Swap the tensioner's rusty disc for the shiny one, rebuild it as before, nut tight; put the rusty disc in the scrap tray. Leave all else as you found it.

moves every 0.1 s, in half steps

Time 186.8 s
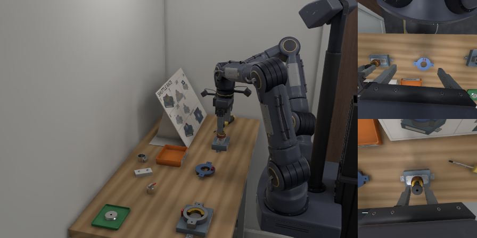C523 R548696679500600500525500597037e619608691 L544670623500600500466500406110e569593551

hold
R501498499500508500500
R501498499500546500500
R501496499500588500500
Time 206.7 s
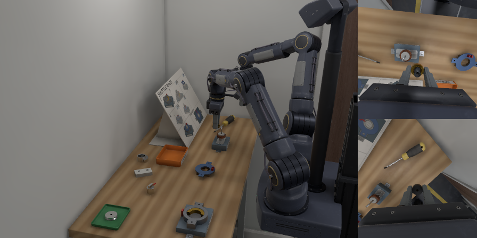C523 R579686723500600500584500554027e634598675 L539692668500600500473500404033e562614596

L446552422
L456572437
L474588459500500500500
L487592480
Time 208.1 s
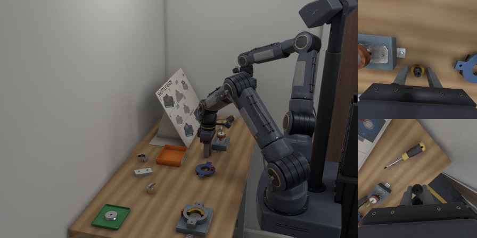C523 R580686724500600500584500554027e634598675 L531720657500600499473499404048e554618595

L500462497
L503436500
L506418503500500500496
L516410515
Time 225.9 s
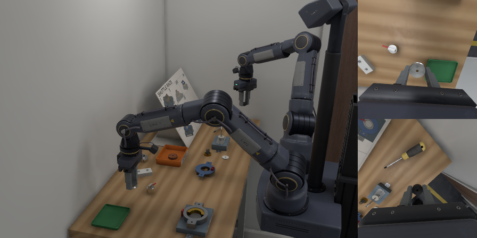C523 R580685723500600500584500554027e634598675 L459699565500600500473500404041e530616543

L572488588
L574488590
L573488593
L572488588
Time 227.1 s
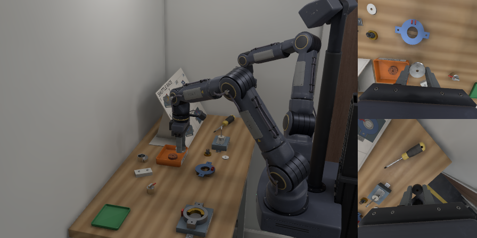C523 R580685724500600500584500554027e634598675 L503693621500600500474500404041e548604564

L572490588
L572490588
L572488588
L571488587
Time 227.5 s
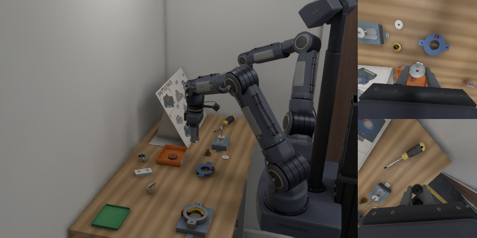C523 R580686724500600500584500554027e634598675 L518691640500600500474500404041e553605575

L571488587
L571488587
L571488587
L571488587
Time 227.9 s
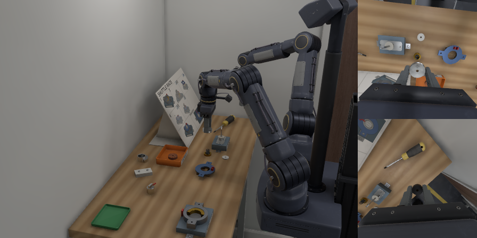C523 R580686724500600500584500554027e634598675 L532689659500600500474499404041e558609588

L572490586
L568492581
L556504568
L540516547
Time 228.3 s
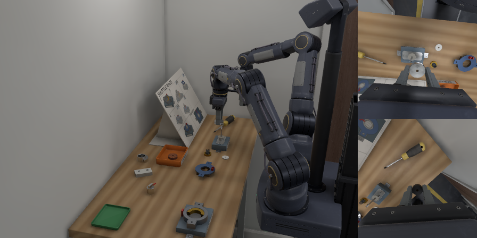C523 R580686724500600500584500554027e634598675 L546688676500600500473499404041e565616601

L523522525
L510520508
L501516499
L500512497
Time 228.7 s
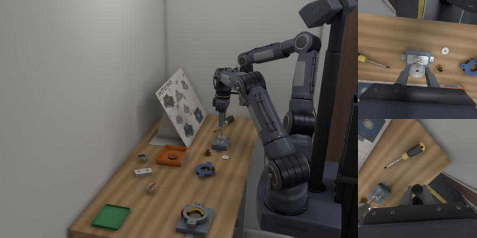C523 R580685723500600500584500554027e634598675 L548692679500600500474500404041e566619604

L500510497
L500510497
hold
L500508497
hold
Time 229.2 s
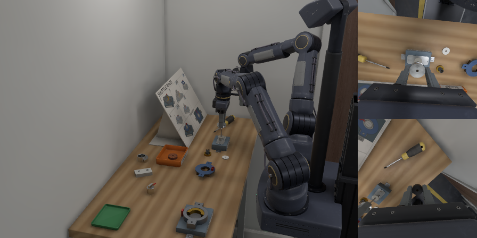C523 R580686723500600500584500554027e634598675 L548693679500600500474500404041e565620604

hold
L500502497
L500496497
L500498497
L502500496
L502504496
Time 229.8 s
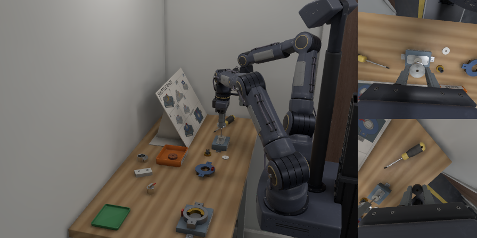C523 R580685724500600500584500554027e634598675 L548693679500600500474500404041e565620604

L502506496
L503508497
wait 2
L502502496
L502496496
L502498496
L502500496
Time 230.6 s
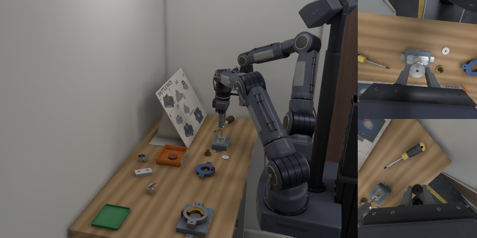C523 R580686724500600500584500554027e634598675 L548693679500600500473500404041e566619604

L502504496
L502506496
hold
hold
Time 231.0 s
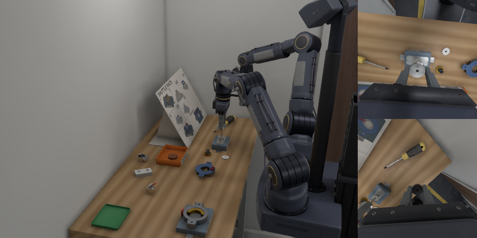C523 R580685724500600500584500554027e634598675 L548695679500600500473500404041e565619604

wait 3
L500498497
hold
hold
L502510496
L502524496
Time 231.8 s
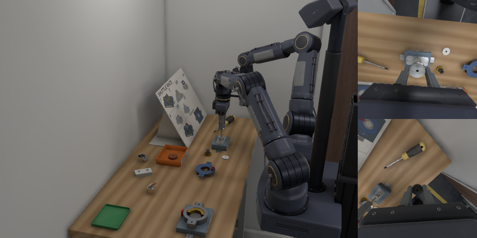C523 R580685724500600500584500554027e634598675 L548696679500600500473500404041e565619604

L500534497
L500536497
L500536497
L501532499
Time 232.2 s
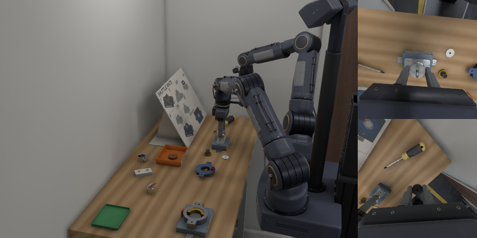C523 R580685724500600500584500554027e634598675 L548704679500600500473500404041e565621605

L503524497
L502518496500500500515
hold
hold
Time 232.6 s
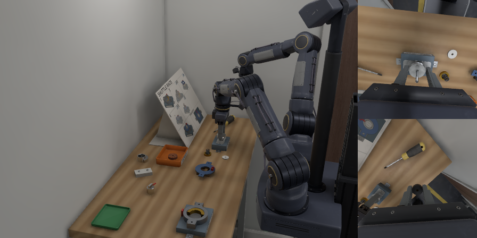C523 R580685724500600500584500554027e634598675 L548707679500600500473500404053e564622606

hold
hold
L501498499
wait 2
L501480499
L501458499
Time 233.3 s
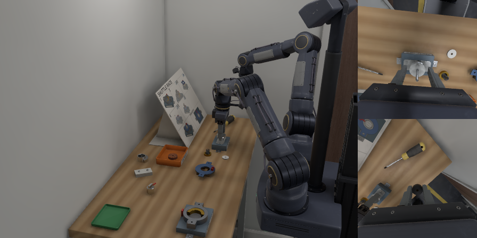C523 R580686724500600500584500554027e634598675 L548705679500600500474500404056e564622606

L501432499
L502424493500500500488
L503430473e497468467
L505456446
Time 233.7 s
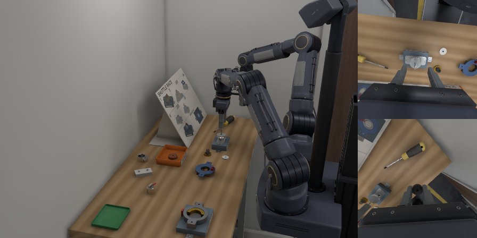C523 R580686724500600500584500554027e634598675 L549691676500600500473500404049e565617602

L507490415
L509518397
L510544391
L509560406
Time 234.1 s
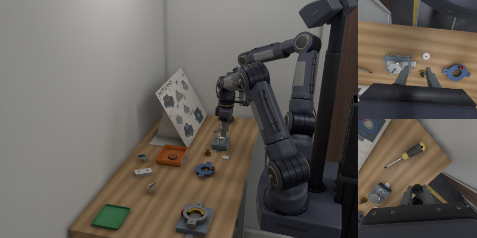C523 R580685723500600500584500554027e634598675 L550696656500600500474500404044e565606587

L506580430
L505588461
L504574483
L502550493
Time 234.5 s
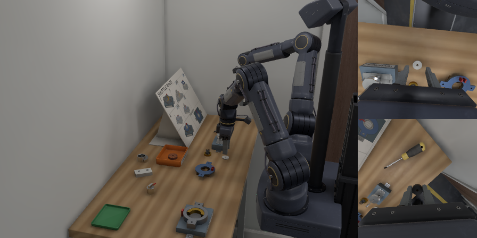C523 R580686724500600500584500554027e634598675 L551712649500600500473500404044e563606587

L500526497
hold
hold
hold
L501508499
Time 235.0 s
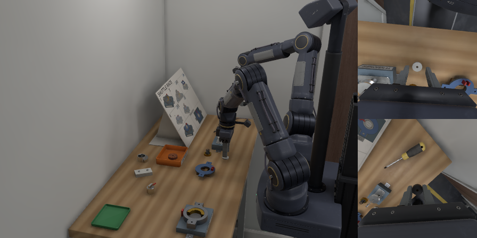C523 R580685724500600500584500554027e634598675 L551715649500600500474500404044e562608588

L501518499
L500522497
L500518497
L501510499
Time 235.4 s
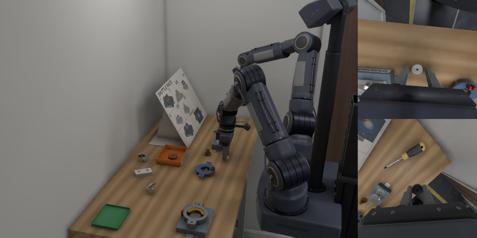C523 R580686724500600500584500554027e634598675 L551719649500600500474500404044e562609590

L501502499
hold
L501498499500500500476
L501498499
hold
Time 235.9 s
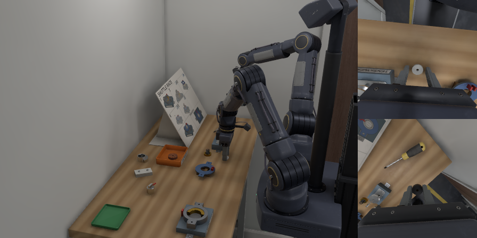C523 R580685724500600500584500554027e634598675 L551719649500600499474499404044e562609591

hold
hold
hold
hold
hold
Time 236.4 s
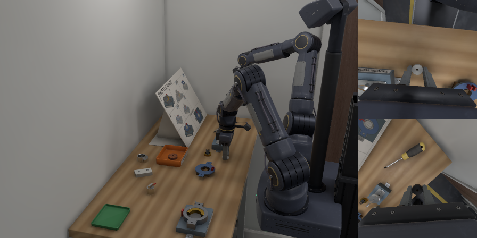C523 R580685724500600500584500554027e634598675 L551719649500600499474500404029e562609590

L500482497
L500462497
L501434501
L501416507
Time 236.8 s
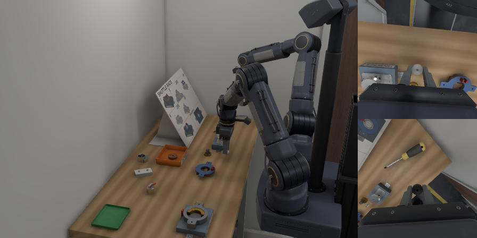C523 R580685724500600500584500554027e634598675 L551710649500600500474500404029e563607587

L499408523
L496410544
L495428569500500500500
L494446586
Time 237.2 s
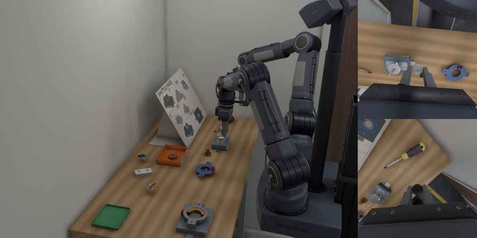C523 R580685724500600500584500554027e634598675 L550693660500600500474500404029e565606587

L494460595
L494472589
L497494571
L496514547
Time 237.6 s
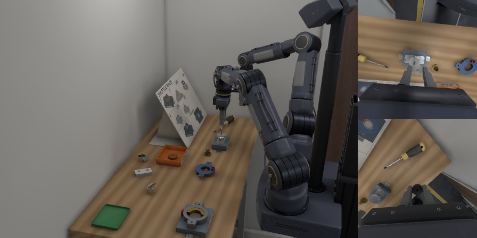C523 R580686724500600500584500554027e634598675 L548689677500600499474499404029e565616601

L499520523
L500516506
L500512497
L500512497
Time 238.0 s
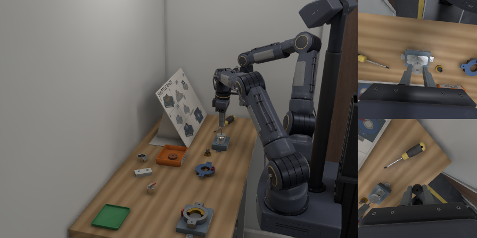C523 R580685723500600500584500554027e634598675 L548693679500600500474500404029e565619604

L500512497
L500510497
L502506496
hold
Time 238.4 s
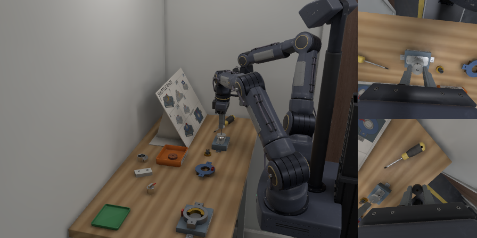C523 R580686724500600500584500554027e634598675 L548695679500600500474500404029e565620604

hold
hold
L501512499
L501526499
L500538497
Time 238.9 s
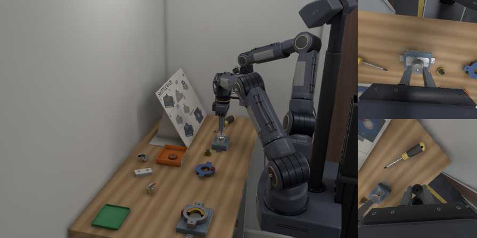C523 R580685724500600500584500554027e634598675 L548698679500600499474500404029e565621605

L500538497
L500530497
L501518499503500500515
L501508499
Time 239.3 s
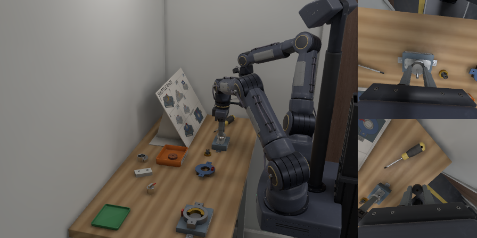C523 R580686724500600500584500554027e634598675 L548704679500600500474500404029e564622605

hold
hold
hold
hold
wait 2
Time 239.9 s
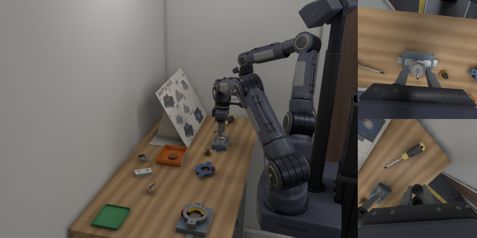C523 R580686724500600500584500554027e634598675 L548704679500600501474501404044e564622605

L502482496
L502462496
L501442499
L499432496500500500504
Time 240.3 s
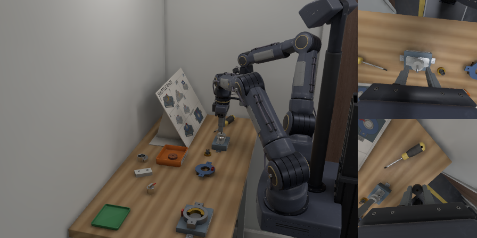C523 R580685724500600500584500554027e634598675 L548696679500600501474501404044e565620604

L487440480
L472462458
L455494436
L444518424
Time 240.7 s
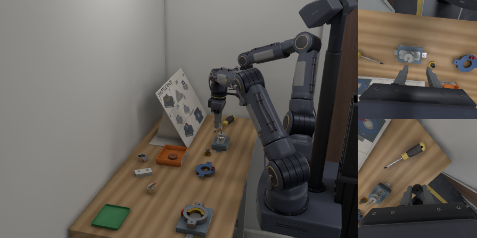C523 R580685723500600500584500554027e634598675 L541691670500600501474501404048e563614597

L442540421
L448552428
L463568444
L479572468
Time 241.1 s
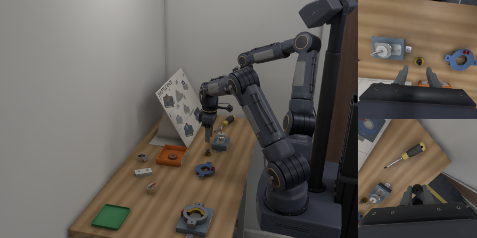C523 R580685723500600500584500554027e634598675 L532703657500600501474501404048e556611589

L492562485
L499542493
L502520496
hold
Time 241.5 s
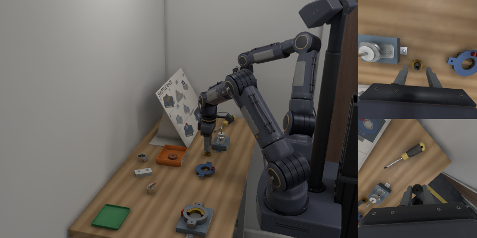C523 R580686724500600500584500554027e634598675 L531711656500600501474501404048e554614591

L501500499
hold
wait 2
L501508499
L501518499
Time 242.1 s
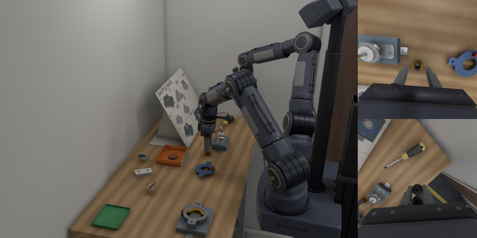C523 R580685723500600500584500554027e634598675 L531712656500600501474501404048e554614591

L501528499
L500532497
L500528497
L500518497
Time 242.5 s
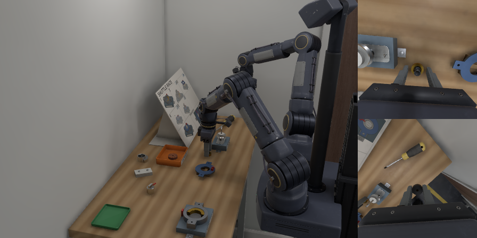C523 R580686724500600500584500554027e634598675 L531718656500600500474500404048e553617594

hold
L501502499
hold
L501498499500500500476
hold
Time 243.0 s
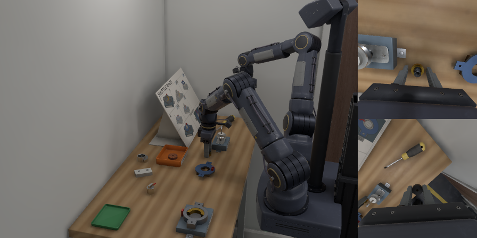C523 R580686724500600500584500554027e634598675 L531719656500600500474500404048e553617594

hold
hold
hold
hold
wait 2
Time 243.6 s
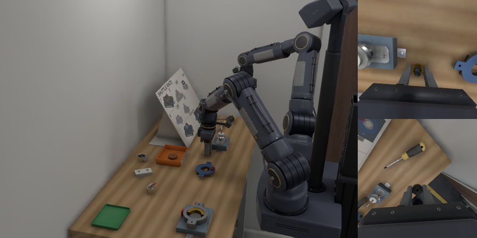C523 R580685724500600500584500554027e634598675 L531719656500600500474500404033e553617594

L500482497
L500464497
L503436500
L506416503
